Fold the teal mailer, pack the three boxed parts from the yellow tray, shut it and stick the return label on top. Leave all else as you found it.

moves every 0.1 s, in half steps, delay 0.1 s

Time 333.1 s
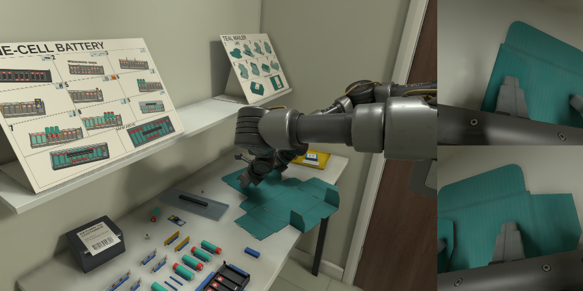C524 R552655514450580533571517568000e639565505 L529654492470579553571481568000e527563408

hold
hold
R503482505 L499518499
R516454515501500499500 L503522500
R539444535507504493500e520444534 L503524500
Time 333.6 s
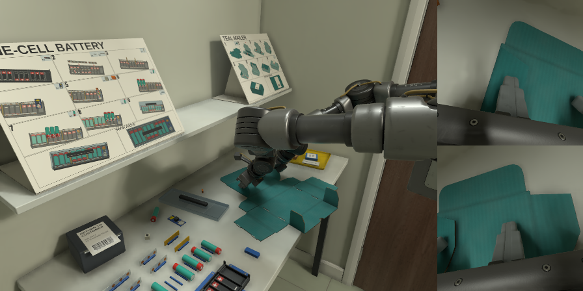C524 R552653515449580532570517569000e639565505 L529654492468579552570482569000e528563408

R557458551511506488500e523450531
R567474563515508484500e520456526
R569488564515508484500e523474523 L503524500
R563514559511506488500e525492523
R548538548505504494500e528516520
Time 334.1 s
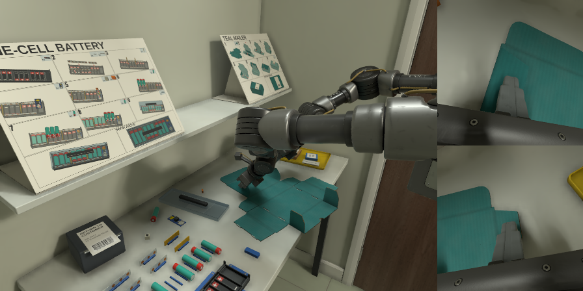C524 R568644527460581543575502566000e644553512 L529654492467579552569483570000e528563408

R526554528e516532506
R502550507 L503524500
R488534492
R482514490
R484494491497500503500
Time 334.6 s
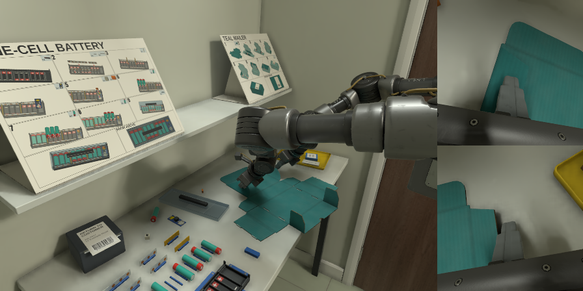C524 R572654530461581545576500565000e647559513 L529654492467579552569483570000e528563408

R485484492493500505500
R485478492491500508500
R481476488491500510500
R476478484489500512500
R473482482488500511500
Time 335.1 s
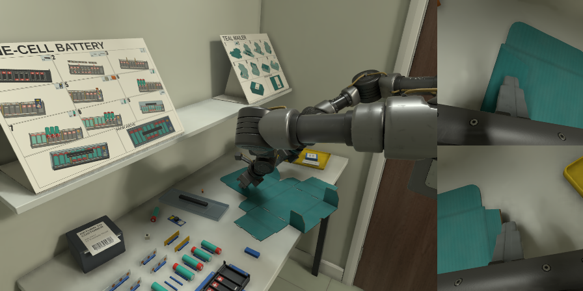C524 R568648527456581540576509565000e648557514 L529654492467579552569483570000e528563408

R469492478488500511500
R465500474489498509500
R463510472
R460516472497500503500
R463524472500500500500
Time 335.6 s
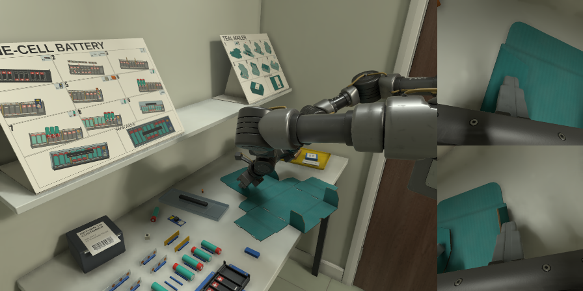C524 R561646521451580534574519564000e647558514 L529654492467579552569483570000e528563409

R468530476501500499500
R471534479
R472536483
R481530491
R491524498
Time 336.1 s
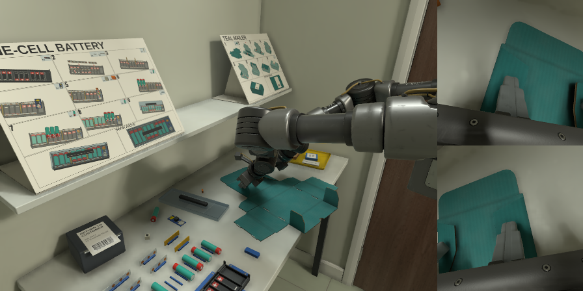C524 R553653515451580535575518564000e639564506 L529654492467579552569483570000e528563408

R497516503
hold
R497512503500500497500
hold
hold
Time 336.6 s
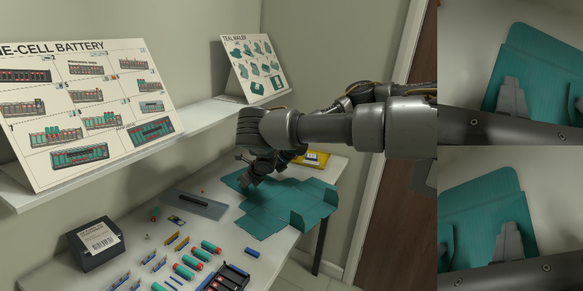C524 R553654515451580535575517564000e638565504 L529654492467579552569483570000e528563409

hold
R518494519501500496500e508482515 L484504488493506499500
R539478532504500493500e520464531 L467484473490512502500
R567468536504500487500 L455468446486512504500
R586466518500500482500 L466458427483510501500
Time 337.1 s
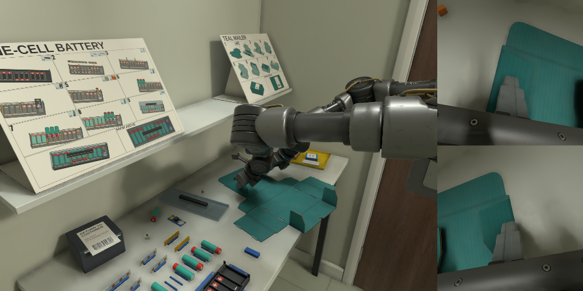C524 R558652519454581536575514564000e640562507 L525653489469581550573486567000e526561406

R603474499496500478500 L486468404479508497500
R605486484492498476500 L503484395474504493500
R605494479487498475500 L508496395473502492500
R604498477486500474500e534472528 L510498399474500490500e481466464
R588498480487500478500e527476521 L509498412478500491500e487472470
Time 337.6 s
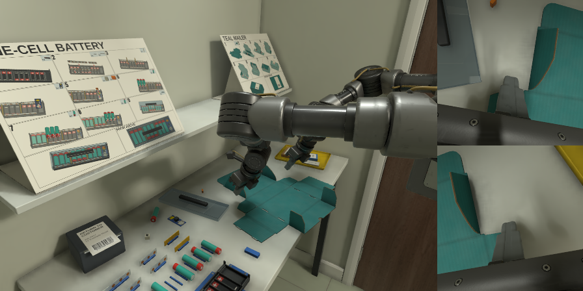C524 R583647516469590531576504565000e651553517 L523647465474590535576496565000e518551394

R566498484492500485500 L506496433484500494500
R538498491495500490500 L505498461490500496500
hold
R501502501
hold
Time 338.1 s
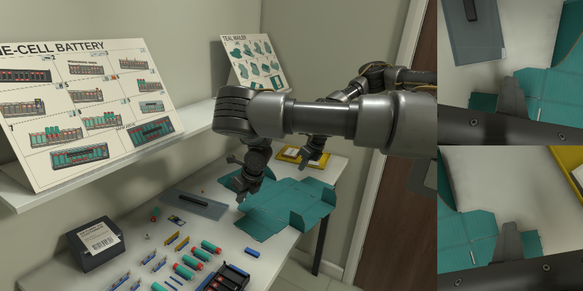C524 R594647514478594526576500565000e655549520 L524647453478594526576500565000e515547389

hold
R484512499500494500500 L497512492500496500500
R469524502500492500500 L492524488500492500500
R472530502500494500500 L494532492
R486530498 L499530499
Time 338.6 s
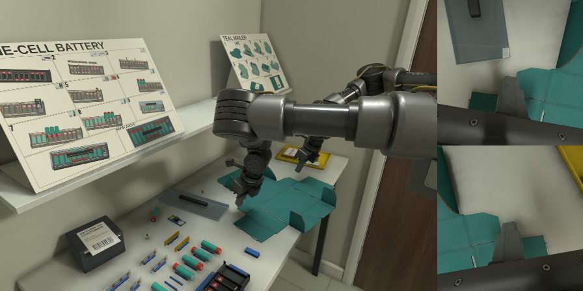C524 R590650514477594525574500567000e653551519 L523650452477594526574500568000e515548389

R497530497 L504530501
R500526497 L506526503
R500520497 L504522501
R497518497 L503516503
R494510495 L503508505
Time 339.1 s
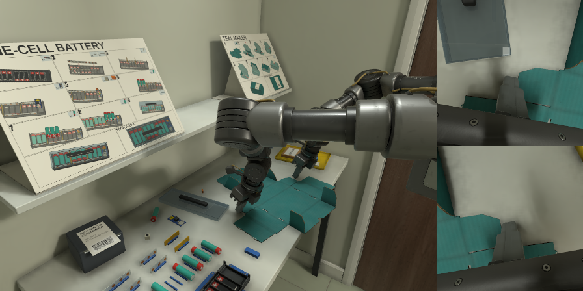C524 R589656513477594525574500568000e652556517 L523656452477594525574500568000e516553390

R493502493 L507504507
R491498492 L509498508
R493492493 L508492509
R493482493 L508482509
R491472492 L510472509501500499500
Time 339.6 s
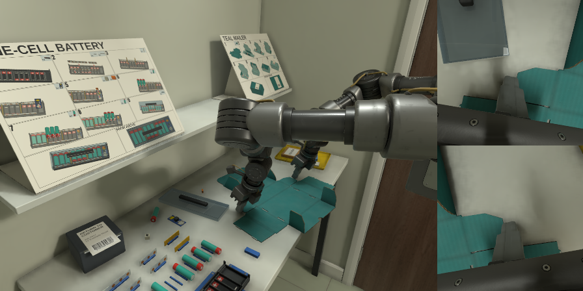C524 R588656513478594526574499568000e650557516 L524656453476594525573501568000e517554392

R489466488 L515466511
R485464484497498503500 L516464515
R482466481495498506500 L521466519505500494500
R476470479491498510500 L523470523509500490500
R472476475487500515500 L527476527513502485500
